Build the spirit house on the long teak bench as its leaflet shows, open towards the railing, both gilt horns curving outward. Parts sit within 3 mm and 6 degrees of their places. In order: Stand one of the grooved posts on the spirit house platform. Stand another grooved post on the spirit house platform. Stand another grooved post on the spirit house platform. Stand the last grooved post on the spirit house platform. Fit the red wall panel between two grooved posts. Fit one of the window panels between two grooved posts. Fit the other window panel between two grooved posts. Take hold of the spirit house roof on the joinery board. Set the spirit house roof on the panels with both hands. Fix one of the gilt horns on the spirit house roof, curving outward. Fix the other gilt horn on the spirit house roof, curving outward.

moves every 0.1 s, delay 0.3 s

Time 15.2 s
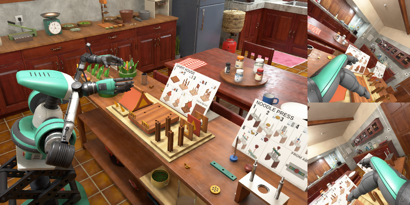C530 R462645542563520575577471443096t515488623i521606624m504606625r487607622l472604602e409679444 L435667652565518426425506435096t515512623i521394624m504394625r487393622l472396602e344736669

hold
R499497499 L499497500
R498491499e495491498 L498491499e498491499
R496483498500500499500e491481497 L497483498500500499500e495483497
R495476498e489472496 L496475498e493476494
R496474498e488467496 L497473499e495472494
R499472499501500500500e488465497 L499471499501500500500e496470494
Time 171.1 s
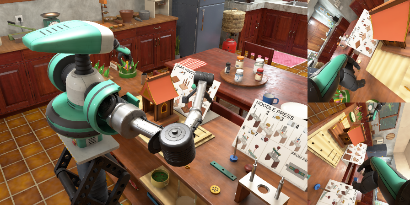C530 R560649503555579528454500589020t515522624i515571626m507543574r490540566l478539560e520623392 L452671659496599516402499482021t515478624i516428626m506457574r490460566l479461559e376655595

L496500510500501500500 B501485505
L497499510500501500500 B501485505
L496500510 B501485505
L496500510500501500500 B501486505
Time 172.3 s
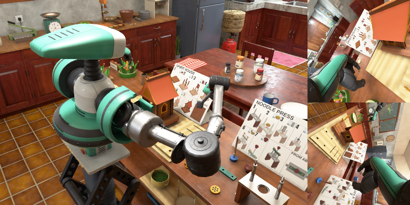C530 R571649496554579530451500587020t515522624i515571626m507543574r490540566l478539560e535623383 L451671659497599516402500482021t515478624i516428626m506457574r490460566l479461559e389652583

L498500506 B501491503
L498500506 B501492503
L498500506 B500493503
L497500505 B500493503
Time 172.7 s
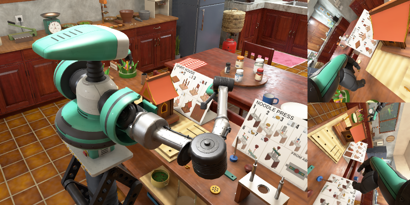C530 R574649494554579531450500587020t515522624i515571626m507543574r490540566l478539560e537623381 L452671659497599516402500482021t515478624i516428626m506457574r490460566l479461559e393651582

L498499504500501500500 B500493503
L498499503 B501494502
L499500503 B500495501
L499500503 B500496501
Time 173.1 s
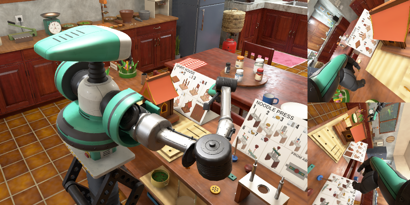C530 R575649493553579531449500586020t515522624i515571626m507543574r490540566l478539560e541623379 L451671659497599516402500482021t515478624i516428626m506457574r490460566l479461559e396650579

L499500503 B500496501
L499499502
L500500502 B500498501
hold
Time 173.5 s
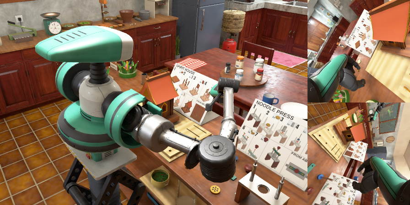C530 R577649492553579532449500586020t515522624i515571626m507543574r490540566l478539560e542623378 L452671659496599516402499482021t515478624i516428626m506457574r490460566l479461559e398650578

hold
hold
hold
L498503499500496500500t500497500i500504500
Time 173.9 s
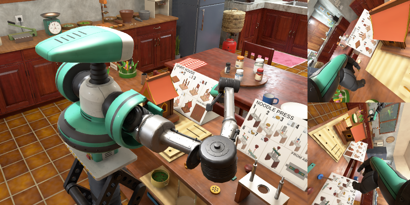C530 R577649492553579532449500586020t515522624i515571626m507543574r490540566l478539560e543623378 L452671659496599516402499481021t515478624i516428626m506457574r490460566l479461559e399649578

L497506497501490501500t500495500i500505500
L495510495501484502500
L494512493501480502500t500493499i500508498m500500499
L493516492501477503500t499499500i499501500m500499500
L492517491502475503500m500500501
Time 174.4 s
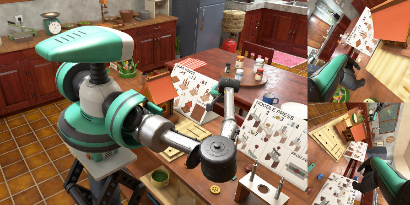C530 R577649492553579532449500586020t515522624i515571626m507543574r490540566l478539560e543623378 L451672658494599516404499473016t516475624i516432626m506457574r490460566l479461559e394651576

L492518491502473503500m500500501
L492518492502473503500
L493518492502473503500
L492519492501472503500
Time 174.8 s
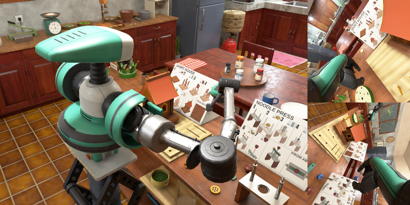C530 R577649492553579532449500586020t515522624i515571626m507543574r490540566l478539560e543623378 L447679655485598515418496443013t515473624i515434626m506456575r490460566l479461559e385654571

L492519492501472503500
L492519492502473503500
L492518492502473503500
L491518492501473503500
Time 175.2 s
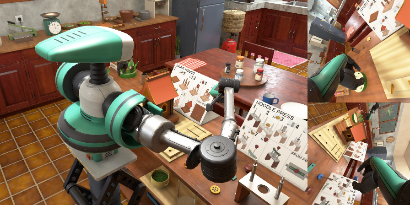C530 R577649492553579532449500586020t515522624i515571626m507543574r490540566l478539560e543623378 L444686652476597509447495416013t515473624i515434626m506457575r490460566l479461559e383657569

L491518493501472503500
L491519493502472504500
L491518493502473504500
L492519493501473504500
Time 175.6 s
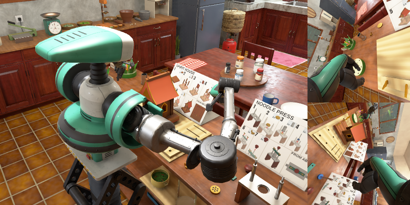C530 R577649492553579532449500586020t515522624i515571626m507543574r490540566l478539560e543623378 L440693648471596502478496403013t515473624i515434626m506457575r490460566l479461559e385660568

L492522493501473503500
L494526493501474503500
L497533494500477503500
L500538495500480503500
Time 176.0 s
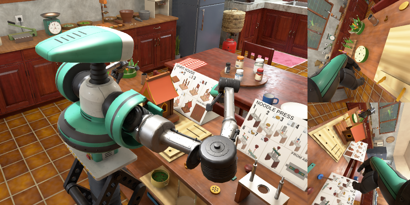C530 R577649492553579532449500586020t515522624i515571626m507543574r490540566l478539560e543623378 L436701645467594492517498401013t515473624i515434626m506457575r490460566l479461559e392665568

L501538496500484502500
L502533497500487502500
L502525498499491501500
L501517498499494501500
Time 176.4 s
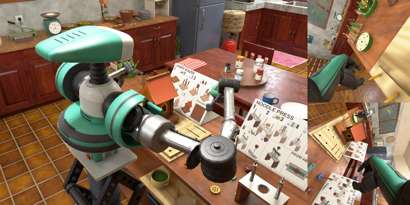C530 R577649492553579532449500586020t515522624i515571626m507543574r490540566l478539560e543623378 L435715642468593481551500414013t515473624i515434626m506457575r490460566l479461559e405672567

L500508499
hold
hold
hold
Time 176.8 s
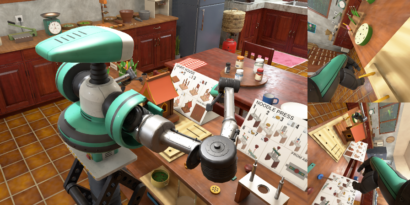C530 R577649492553579532449500586020t515522624i515571626m507543574r490540566l478539560e543623378 L436724641469592476561500420013t515473624i515434626m506457575r490460566l479461559e410673567

hold
L498506500501500499500
L497513500501500498500
L497519500
L498520500
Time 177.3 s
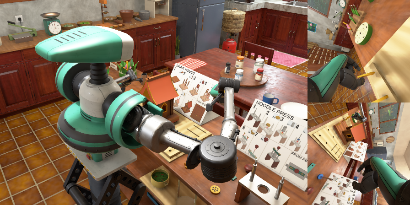C530 R577649492553579532449500586020t515522624i515571626m507543574r490540566l478539560e543623378 L435726641469592477561500421013t515473624i515434626m506457575r490460566l479461559e410674567

L499520500
L500518500
L501514500
L500510500
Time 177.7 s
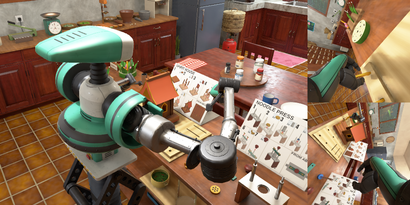C530 R577649492553579532449500586020t515522624i515571626m507543574r490540566l478539560e543623378 L434733641471593477561500421013t515473624i515434626m506457575r490460566l479461559e411675566

hold
L500502500
hold
hold
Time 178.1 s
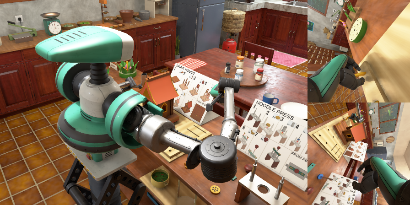C530 R577649492553579532449500586020t515522624i515571626m507543574r490540566l478539560e543623378 L435739641470593477561500421013t515473624i515434626m506457575r490460566l479461559e413676565

Lt500497500i500504500
Lt500494500i500507500
Li501507500
Lt500495500i501507500
Lt500496500i501507500
Lt500496500i501507500
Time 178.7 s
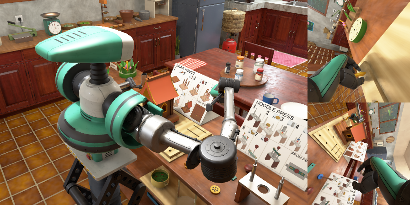C530 R577649492553579532449500586020t515522624i515571626m507543574r490540566l478539560e543623378 L435739641470593477561500421007t515469624i515438626m506457575r490460566l479461559e413676565

Lt500495500i501506499
Lt500495500
Lt501496498i501506498m500500499
Lt501492497i502510497m500500497r500500497l500500498
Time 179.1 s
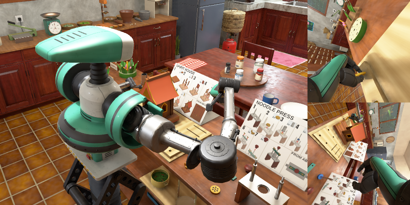C530 R577649492553579532449500586020t515522624i515571626m507543574r490540566l478539560e543623378 L435739641470593477561500421000t515465625i516446626m506457575r490460566l479461559e413676565

L500499500i502511496
L500492500t500491497m500500497r500500497l501500497
L500485499m500500497r500500497
L500479499t501491497m500500497r500500497l501499498
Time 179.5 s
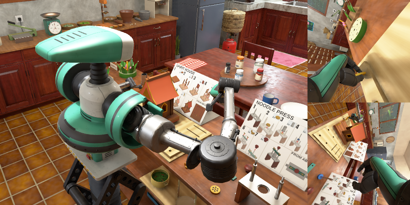C530 R577649492553579532449500586020t515522624i515571626m507543574r490540566l478539560e543623378 L435739641470593477561500421000t515464624i517447626m506456573r490460565l479461559e413676565

L499478500m500500497r500500497l500500498
L499480500
L500485500m500500497r500499497l500500498
L500492500
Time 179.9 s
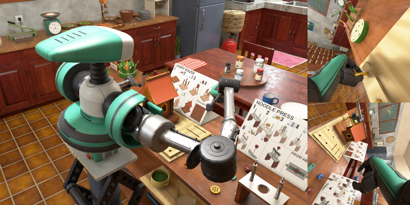C530 R577649492553579532449500586020t515522624i515571626m507543574r490540566l478539560e543623378 L435734641470593477561500421000t515464624i517447626m506456569r490460561l479460556e411675565

Lm500500497r500499498l500499498
hold
Lm500499498r499499498l500499498
hold
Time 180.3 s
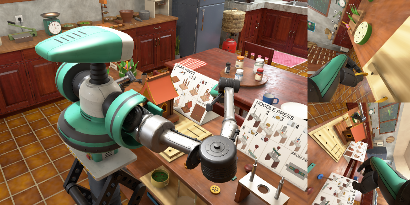C530 R577649492553579532449500586020t515522624i515571626m507543574r490540566l478539560e543623378 L435727641471593477561500421000t515464624i517447626m506456566r490459558l479460553e410674566

hold
L504493499501504500500e493497501
L508484498501510500500
L512475497500517500500
L516469496500522499500
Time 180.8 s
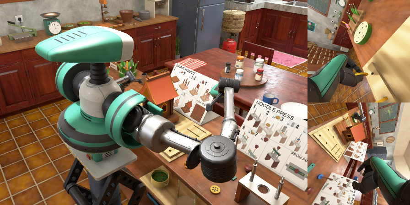C530 R577649492553579532449500586020t515522624i515571626m507543574r490540566l478539560e543623378 L435727641470593478560500420000t515464624i517447626m506455563r490458556l478459551e409674566

L520462495500526499500
L522457494500529499500
L523455494501531500500
L523455494501531500500t503491498m500500499r500499500l500499500
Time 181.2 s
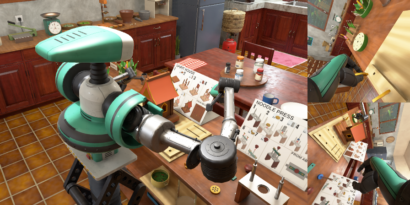C530 R577649492553579532449500586020t515522624i515571626m507543574r490540566l478539560e543623378 L440717640467593487539501408000t515464624i517447626m506455563r490458556l478459551e403673566

L523455494500531500500
L522455495500531499500
L522454495500531499500e485479507
L522454495500531499500
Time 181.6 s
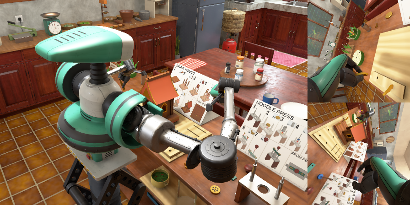C530 R577649492553579532449500586020t515522624i515571626m507543574r490540566l478539560e543623378 L450699638464593503496502400000t515464624i517448626m506455563r490458556l478458551e395667568

L522454495501532499500
L522455495501532499500
L522456495500531499500
L522459495500531499500
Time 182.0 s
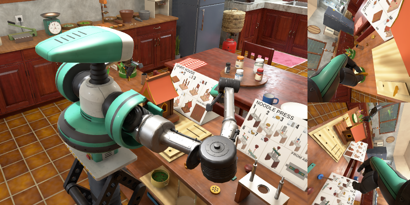C530 R577649492553579532449500586020t515522624i515571626m507543574r490540566l478539560e543623378 L459680637469593518454502411000t516464625i517447626m506455563r490457556l478458551e389659571

L524464494500531499500
L526470493500530499500
L529477492500530499500
L531482490500530499500
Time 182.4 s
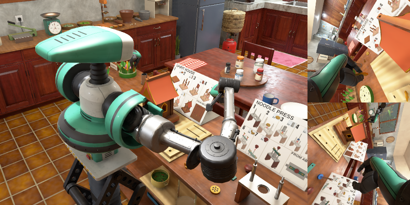C530 R577649492553579532449500586020t515522624i515571626m507543574r490540566l478539560e543623378 L470661635482593532417503445000t516464625i517447626m506455563r490457556l478458551e390653574

L533488489499530499500
L534493488499529498500
L536498488500529498500t502491497i500509497
L536500487500529499500
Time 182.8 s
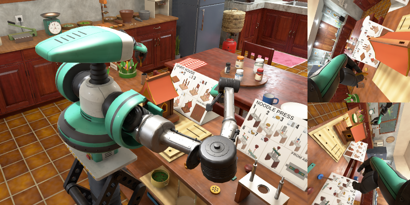C530 R577649492553579532449500586020t515522624i515571626m507543574r490540566l478539560e543623378 L483654631497593536401503484000t516464625i517447626m506455563r490457556l478458551e399652577

L537501487500529500500
L537502487500528499500
L537502487500528499500
L536502488500528499500
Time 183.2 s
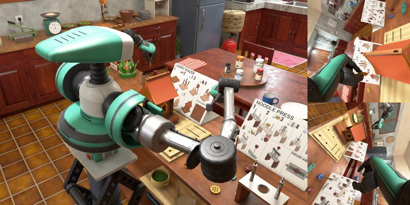C530 R577649492553579532449500586020t515522624i515571626m507543574r490540566l478539560e543623378 L497653626511594534402505520000t516463624i516447626m506455563r490457556l478458551e408653579

L532501489500525499500
L527501490500521499500
L520500493500515499500
L513500496500510500500
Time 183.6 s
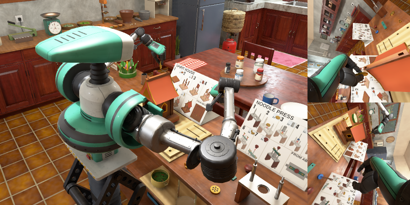C530 R577649492553579532449500586020t515522624i515571626m507543574r490540566l478539560e543623378 L512654621524594526417506556000t516463624i516447626m506455562r490457556l478458551e424650579

L506500498500505500500
hold
hold
hold
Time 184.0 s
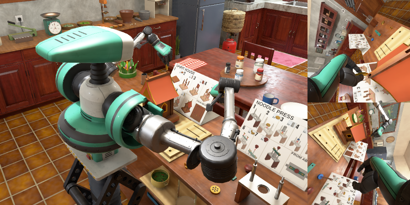C530 R577649492553579532449500586020t515522624i515571626m507543574r490540566l478539560e543623378 L520655618529593520430506571000t516463624i516447626m506455562r490457556l478458551e435646579

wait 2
L500501500500501501500
L500502501501503501500
L501503501501504501500
L501504501501504501500
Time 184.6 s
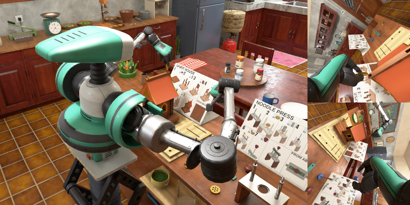C530 R577649492553579532449500586020t515522624i515571626m507543574r490540566l478539560e543623378 L520655618529594520431506572000t516463624i516447626m506455562r490457556l478458551e436645578

L501504500501504501500
L500503500501504501500
L500503501501504501500
L501503501501503501500
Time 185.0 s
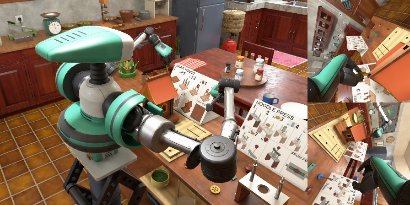C530 R577649492553579532449500586020t515522624i515571626m507543574r490540566l478539560e543623378 L520656618529594520434505575000t516463624i516447626m506455562r490457556l478458551e438644578

L501502500500502500500
hold
L499499500500500500500
hold
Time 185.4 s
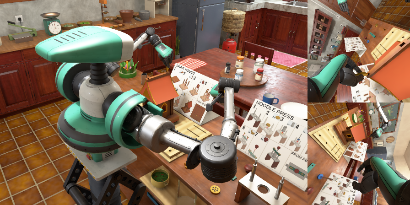C530 R577649492553579532449500586020t515522624i515571626m507543574r490540566l478539560e543623378 L521658618529594519438503579000t516463624i516447626m506455562r490457556l478458551e440643578

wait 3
L500502500
L500504500
L500506500t501491497i502510497
L500506500
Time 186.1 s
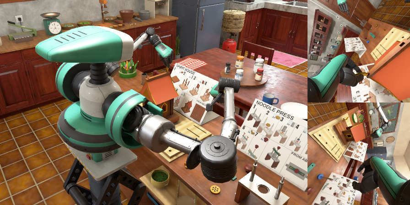C530 R577649492553579532449500586020t515522624i515571626m507543574r490540566l478539560e543623378 L521658618529594519438503579000t516463624i516447626m506455562r490457556l478458551e439643578

L500507500
L500507500
L500507500
L499506500
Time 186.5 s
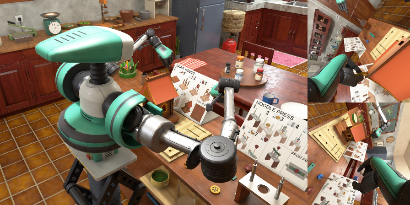C530 R577649492553579532449500586020t515522624i515571626m507543574r490540566l478539560e543623378 L521660618529594519439503579000t515464624i517448626m506455562r490457556l478458551e439644578

L499504500
hold
hold
hold
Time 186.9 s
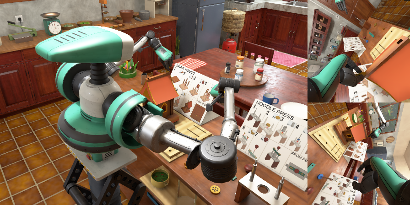C530 R577649492553579532449500586020t515522624i515571626m507543574r490540566l478539560e543623378 L521663618529594519438503579000t515464624i517448626m506455562r490457556l478458551e438646578

hold
Lt500495499i500504499
Lt500501500i500499500
hold
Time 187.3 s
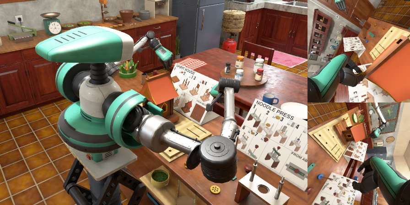C530 R577649492553579532449500586020t515522624i515571626m507543574r490540566l478539560e543623378 L521663618529594519438503579000t515464624i517448626m506455562r490457556l478458551e438646578

Lt500501500i500498500
Lt501501499i500497500
Lt500502499i499495500
Lt500508500i499490499m500501504r500500503l501502502
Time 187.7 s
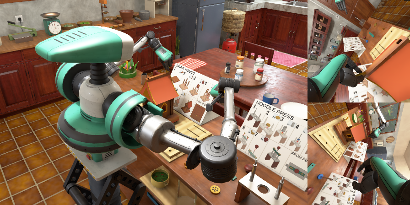C530 R577649492553579532449500586020t515522624i515571626m507543574r490540566l478539560e543623378 L521663618529594519438503579000t515466625i517448626m506455562r490457556l478458551e438646578

Lt500510500i499485498m500502507r500501504l500501503
Lt500506500i498482499m500501509r500502507l501502505
L500500500t500501500i499492500l500501504
Lt500498500i499500500m500499504r500499503
